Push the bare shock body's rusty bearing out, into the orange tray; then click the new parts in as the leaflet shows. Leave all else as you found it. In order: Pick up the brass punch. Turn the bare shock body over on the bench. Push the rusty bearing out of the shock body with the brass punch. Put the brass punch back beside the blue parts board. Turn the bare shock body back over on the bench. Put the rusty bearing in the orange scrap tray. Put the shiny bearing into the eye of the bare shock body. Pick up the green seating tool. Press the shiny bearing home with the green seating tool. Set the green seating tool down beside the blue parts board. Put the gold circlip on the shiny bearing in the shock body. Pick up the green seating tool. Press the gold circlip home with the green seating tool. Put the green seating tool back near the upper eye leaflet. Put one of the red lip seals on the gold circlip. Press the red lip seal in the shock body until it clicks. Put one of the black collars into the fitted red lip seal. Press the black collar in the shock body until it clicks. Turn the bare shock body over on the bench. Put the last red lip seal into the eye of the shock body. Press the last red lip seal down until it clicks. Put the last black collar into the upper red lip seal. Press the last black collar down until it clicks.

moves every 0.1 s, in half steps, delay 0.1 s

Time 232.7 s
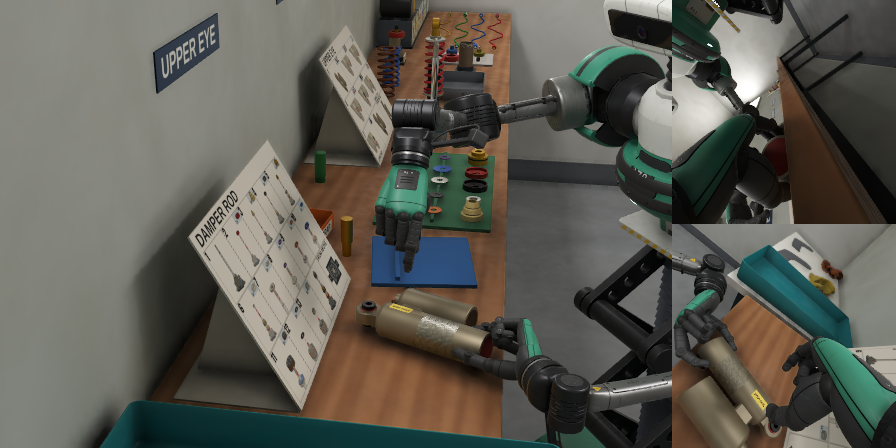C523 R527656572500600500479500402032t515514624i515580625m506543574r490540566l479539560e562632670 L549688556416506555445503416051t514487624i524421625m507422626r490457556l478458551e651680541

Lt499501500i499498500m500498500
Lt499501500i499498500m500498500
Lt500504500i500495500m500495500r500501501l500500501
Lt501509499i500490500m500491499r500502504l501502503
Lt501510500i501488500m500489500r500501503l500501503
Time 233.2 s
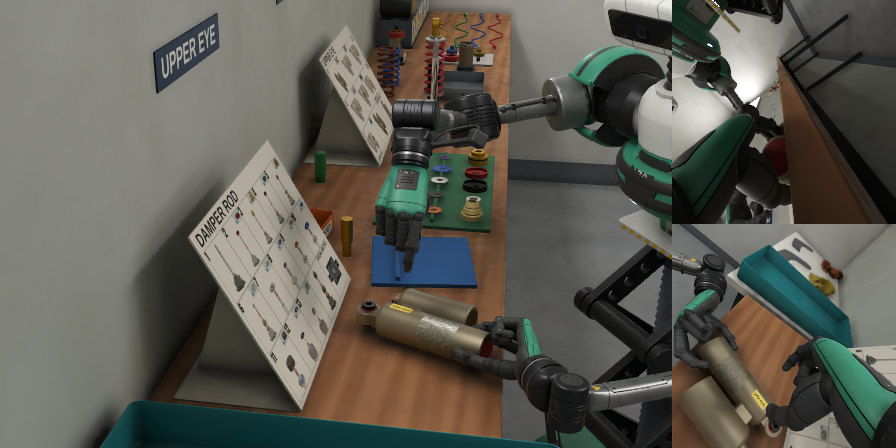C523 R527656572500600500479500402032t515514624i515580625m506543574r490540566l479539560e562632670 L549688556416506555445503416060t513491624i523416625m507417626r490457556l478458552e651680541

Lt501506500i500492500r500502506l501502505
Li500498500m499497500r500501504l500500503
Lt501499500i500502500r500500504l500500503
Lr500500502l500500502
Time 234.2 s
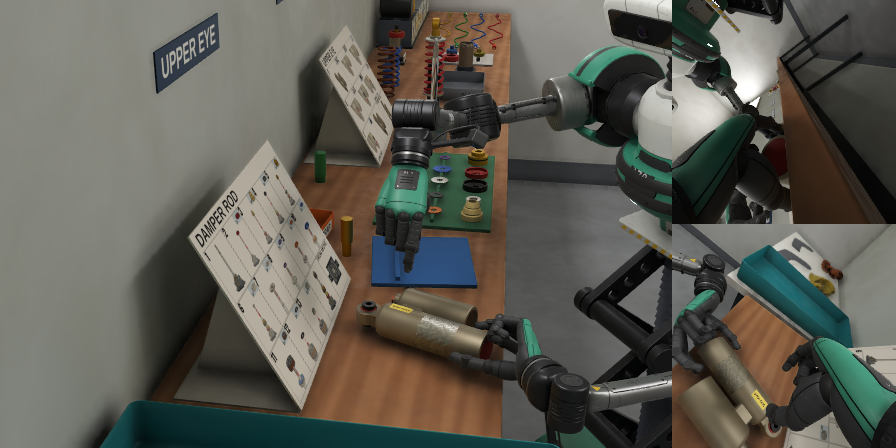C523 R527656572500600500479500402032t515514624i515580625m506543574r490540566l479539560e562632670 L549688556416507555445503416074t515498624i523409625m506409626r490459566l479460559e651680541

L519498490
L528496482
L537492477
L543486472
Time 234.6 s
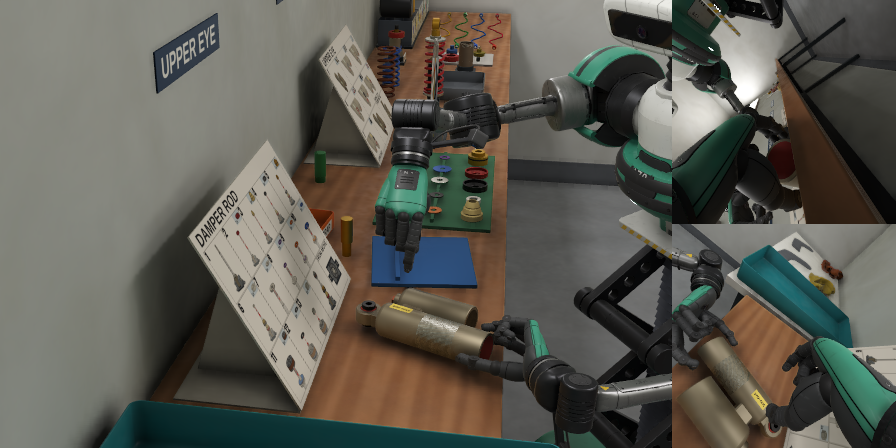C523 R527656572500600500479500402032t515514624i515580625m506543574r490540566l479539560e562632670 L553688554416507554446501416074t515498624i523409625m506409626r490460566l478461560e654680540

L548476468500502500500
L550466465
L550460465
L547462470
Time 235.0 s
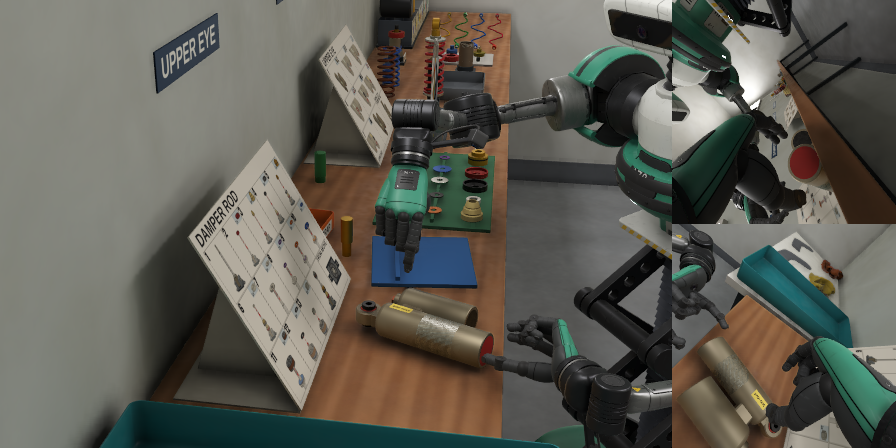C523 R527656572500600500479500402032t515514624i515580625m506543574r490540566l479539560e562632670 L563683547417508555445501416074t515498624i523409625m506409626r490460566l478461560e664677535

L535468477
L522476485
L511488493
hold
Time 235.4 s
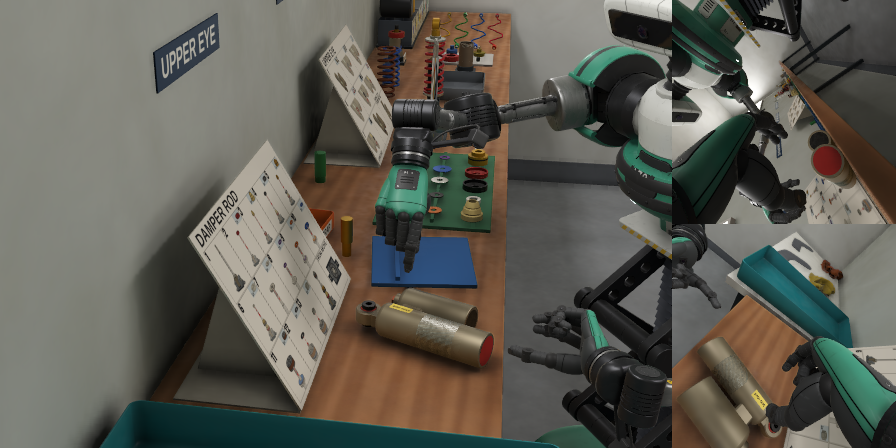C523 R527656572500600500479500402032t515514624i515580625m506543574r490540566l479539560e562632670 L570677543417507555445501416074t515498624i523409625m506409626r490460566l478461560e668676533

hold
hold
hold
hold
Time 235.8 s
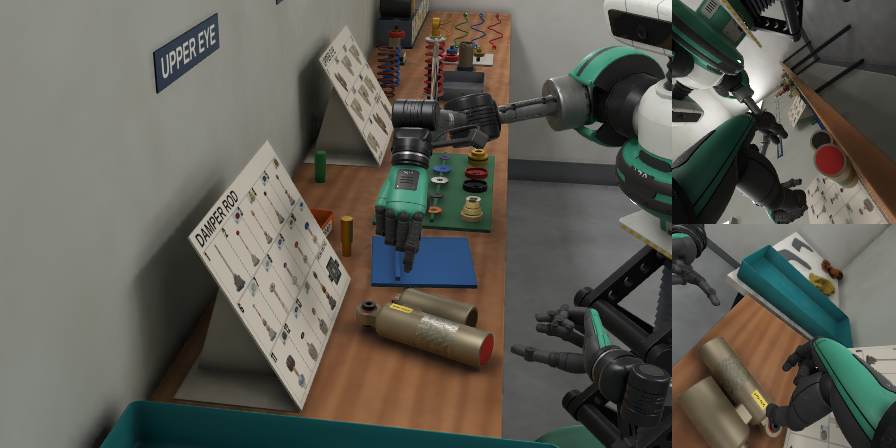C523 R527656572500600500479500402032t515514624i515580625m506543574r490540566l479539560e562632670 L570677543417507555445501416074t515498624i523409625m506409626r490460566l478461560e668676533

hold
hold
hold
hold
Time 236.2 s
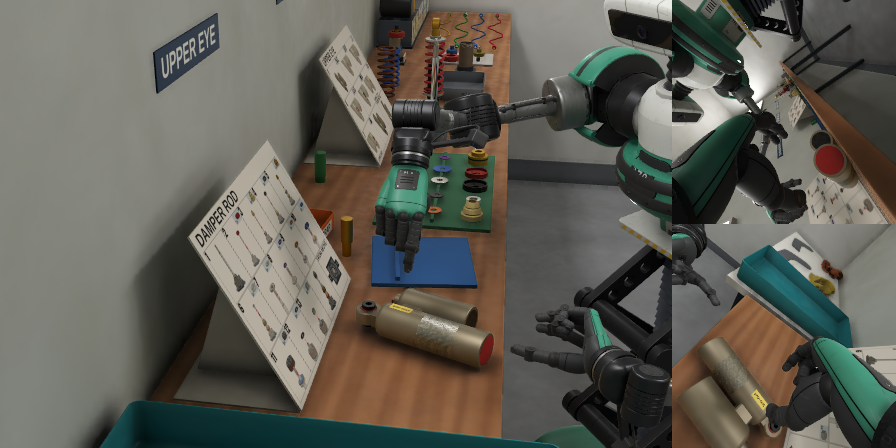C523 R527656572500600500479500402032t515514624i515580625m506543574r490540566l479539560e562632670 L570677543417507555445501416074t515498624i523409625m506409626r490460566l478461560e668676533

done
